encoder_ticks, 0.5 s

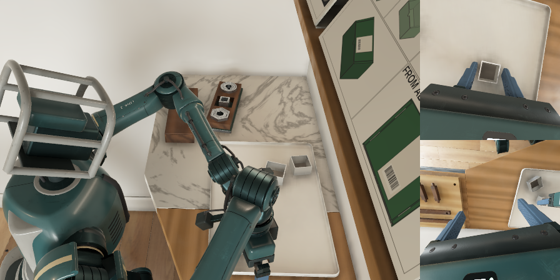R joints 144 57 -108 99 -57 113 -136, 370 -300 247, 0 0 -100, 0 100 0, 110. L joints 109 10 -103 96 81 -67 -110, 501 -59 49, 46 -17 -87, -34 -94 1, 51. Torso joints 267. Base. Camera 162 -763 986, 21 73 -65, 96 -27 0
3686,2696,821,3174,1405,3333,504,110,3294,2167,874,3138,2965,1291,799,51,267,0,0,2048

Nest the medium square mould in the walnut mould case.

3686,2696,821,3174,1405,3333,504,110,3288,2167,869,3142,2956,1296,805,31,267,0,0,2048
